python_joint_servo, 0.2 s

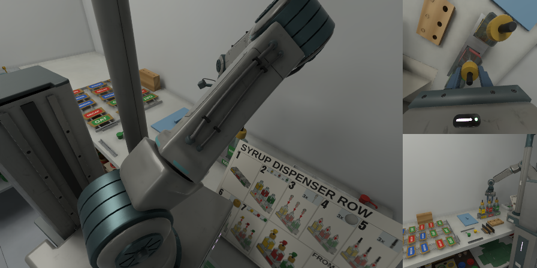R joints -66 50 51 97 -46 56 -73, -35 528 179, 0 0 -100, -46 89 0, 39. Torso joints 603. Base. Camera 222 -78 648, -37 67 -64, 84 53 6
arm.servo_j([-1.151, 0.877, 0.885, 1.696, -0.797, 0.973, -1.282])
arm.gripper.move(0.039)
torso.move(0.603)
base.move(0.000, 0.000, 0.000)

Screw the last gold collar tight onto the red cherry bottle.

arm.servo_j([-1.214, 0.829, 0.779, 1.696, -0.701, 0.920, -0.858])
arm.gripper.move(0.029)
